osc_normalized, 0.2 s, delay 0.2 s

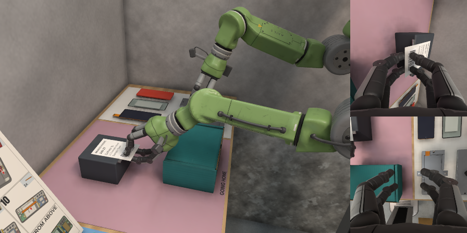R 485 -156 954, 35 8 -93, 0 -100 -9, 56, tips 18 -39 147, 18 34 147, -18 35 147, -18 -33 146. L 624 87 881, 75 0 -67, 67 0 75, 3, tips 18 9 147, 18 -10 147, -18 -11 147, -18 10 147. Base. Camera 384 658 1342, 19 -85 -50, -97 -23 3

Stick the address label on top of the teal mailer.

[-0.003, -0.002, 0.000, 0.000, 0.000, 0.000, 0.48, 0.000, 0.005, 0.001, 0.000, 0.000, 0.000, 0.000, -0.002, 0.000, 0.000, 0.000, 0.000, -0.003, -0.001, 0.005, 0.000, 0.000, 0.000, 1.00, 0.000, -0.052, -0.018, 0.000, 0.054, -0.025, 0.000, 0.030, -0.026, 0.000, -0.058, -0.024, 0.000, 0.000, 0.000]
